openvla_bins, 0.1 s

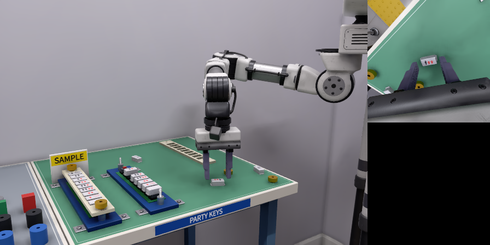R 90 135 912, 3 98 22, -100 4 -7, 46. Base. Camera 1186, -1 -98 -22

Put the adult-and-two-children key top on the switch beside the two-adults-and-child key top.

128 131 129 128 128 128 106 128 128 128
